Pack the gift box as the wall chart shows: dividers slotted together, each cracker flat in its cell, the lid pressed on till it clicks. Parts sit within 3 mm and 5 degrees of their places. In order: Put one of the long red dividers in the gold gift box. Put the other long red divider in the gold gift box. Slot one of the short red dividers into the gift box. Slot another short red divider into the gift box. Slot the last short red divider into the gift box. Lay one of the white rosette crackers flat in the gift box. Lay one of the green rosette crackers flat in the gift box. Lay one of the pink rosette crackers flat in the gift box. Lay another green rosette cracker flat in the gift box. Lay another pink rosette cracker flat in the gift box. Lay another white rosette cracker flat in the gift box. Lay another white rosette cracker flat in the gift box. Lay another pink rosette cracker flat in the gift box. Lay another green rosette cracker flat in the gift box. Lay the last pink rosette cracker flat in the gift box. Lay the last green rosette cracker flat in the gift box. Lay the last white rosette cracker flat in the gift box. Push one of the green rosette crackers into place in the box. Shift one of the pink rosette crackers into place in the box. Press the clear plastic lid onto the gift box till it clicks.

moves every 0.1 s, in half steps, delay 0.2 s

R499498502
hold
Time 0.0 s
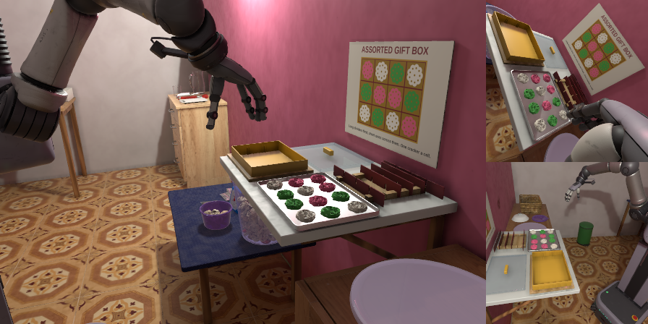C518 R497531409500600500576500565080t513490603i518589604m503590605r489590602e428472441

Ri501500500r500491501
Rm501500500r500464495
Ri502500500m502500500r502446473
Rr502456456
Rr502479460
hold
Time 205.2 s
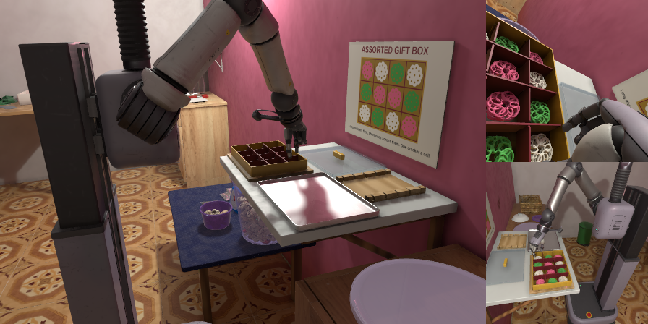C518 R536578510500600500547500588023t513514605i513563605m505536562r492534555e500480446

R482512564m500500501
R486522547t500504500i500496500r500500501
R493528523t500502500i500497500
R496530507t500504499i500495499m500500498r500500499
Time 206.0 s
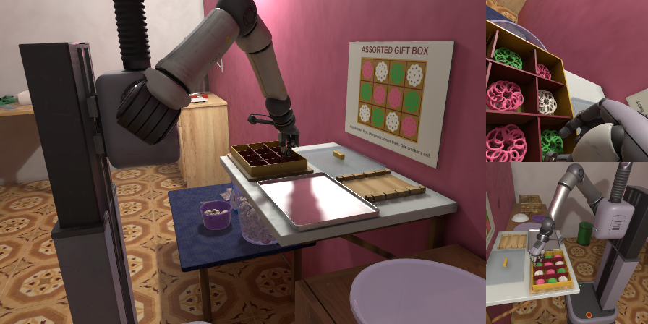C518 R533585521500600499548501588013t513521604i513556605m506537562r492534555e499485457

R494502504
R493502505
R493502505
R494500504
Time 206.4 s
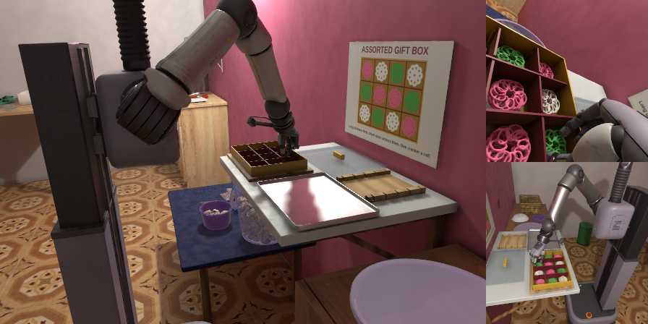C518 R532586522500600500548500588013t513521605i513557605m506537563r492534556e499486458

R495492502
R497480501
R499468502
R500460500
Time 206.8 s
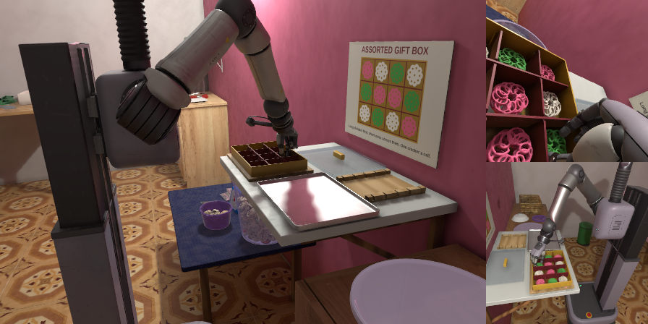C518 R532585522500600499548501588014t513521605i513558605m506536563r492534556e498485459

R500464500
hold
hold
hold
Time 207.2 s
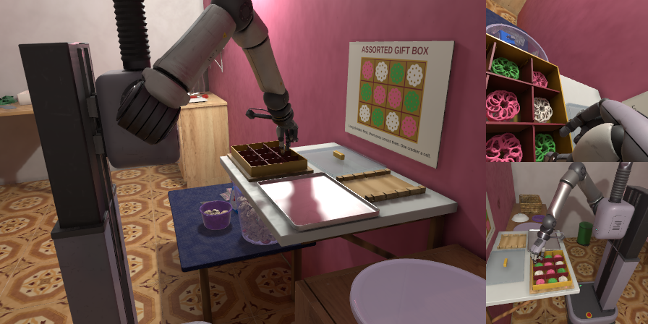C518 R532579522500600499548501588014t513521605i513558605m506536563r492534556e496482456

hold
R498498499
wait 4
Re496500504
hold
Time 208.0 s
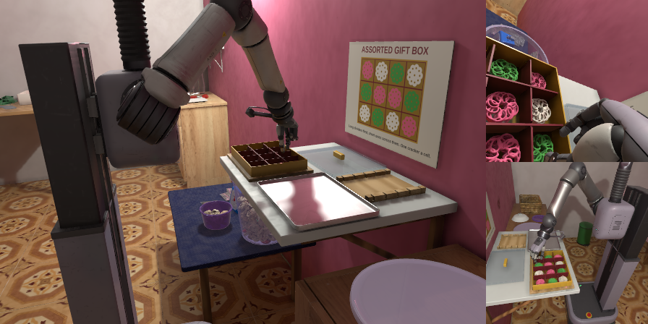C518 R532579522500600499548501588014t513521605i513558605m506536563r492534556e496482456

Re493498505
hold
Re493498505
R486498497
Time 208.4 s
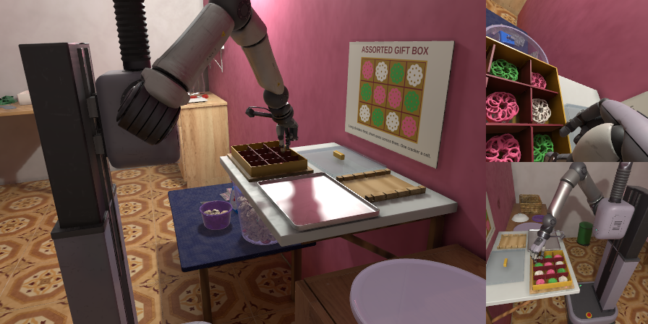C518 R532579522500600499548501588014t513521605i513558605m506536563r492534556e496482457

R466496492
R444496486503498499500e496482476
R431500482e504484469
R440512482e517496470
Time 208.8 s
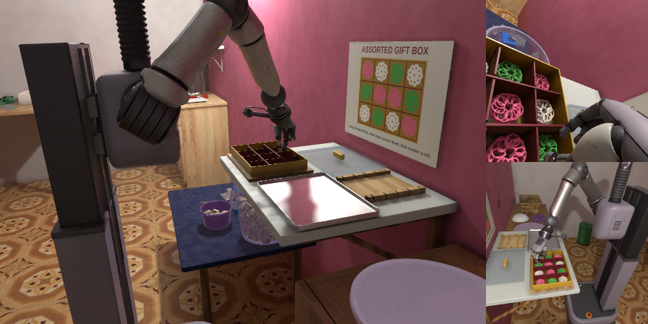C518 R527579521500600500548500588014t513521605i513558605m506536563r492534556e494480456

R459524489e527510482
R480532495
R491532500
R498526499
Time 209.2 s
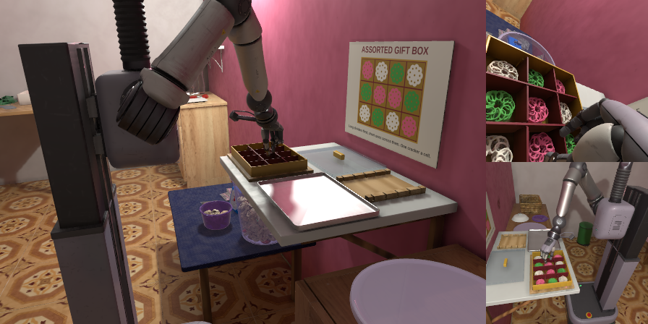C518 R520581519500600501547499588014t513521605i513558605m506536563r492534556e496479452

R498520499
R498514499
R494508499
R492504498
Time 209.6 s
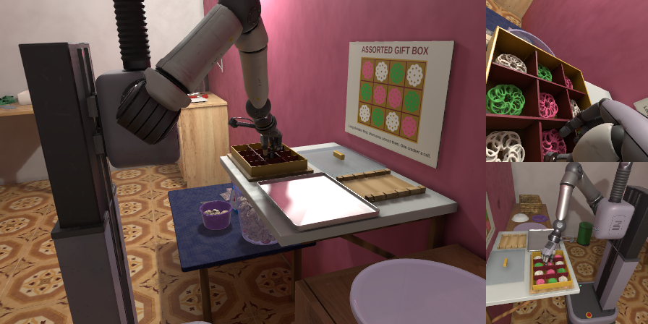C518 R519585519500600501547500588014t513521605i513558605m506536563r492534556e501483452

R490502497
R492500498
R494498499i500499500
R496490500
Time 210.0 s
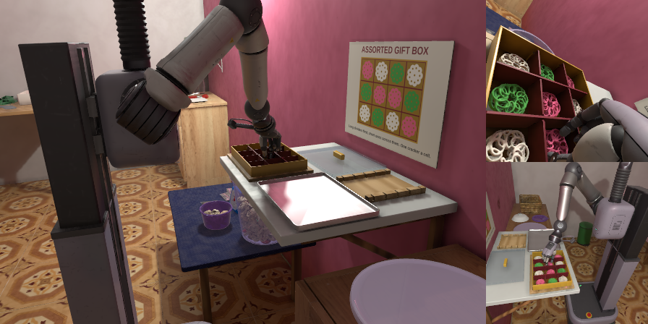C518 R518586518500600501547499588014t513521605i513558605m506536563r492534556e501483451

R497478501
R499466502
R500460500
R500466500
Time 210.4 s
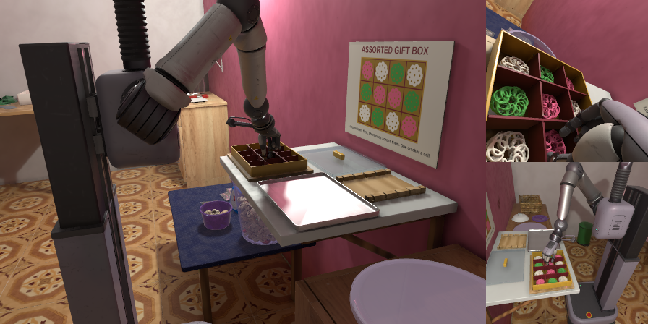C518 R518583518500600501547499588013t513521605i513558605m506536562r492534556e499481451

hold
hold
hold
hold
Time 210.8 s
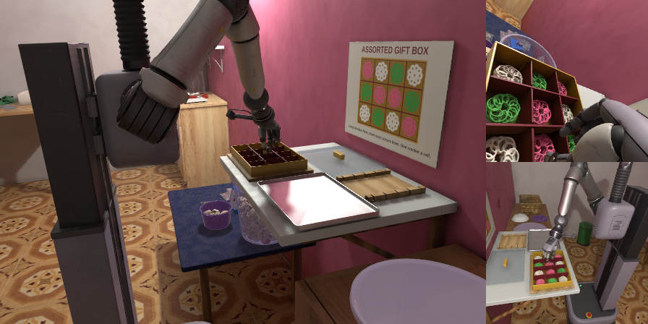C518 R518579518500600501547500588013t513521605i513557605m506536562r492534556e495478451

hold
Re512506488
Re526512479
Re538518468
Re548524461
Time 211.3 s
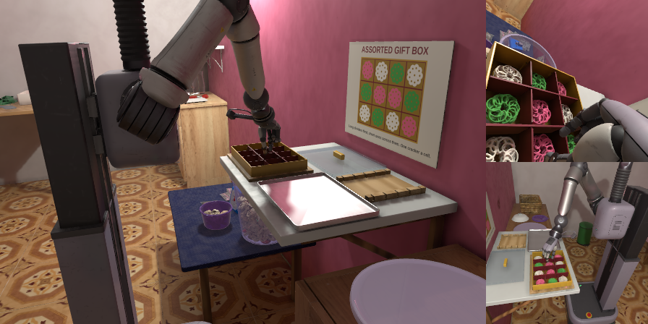C518 R518579518500600501547499588013t513521605i513557605m506536562r492534556e496479450

Re559536453
R497500501e567548446
Re571562441
Re570574439
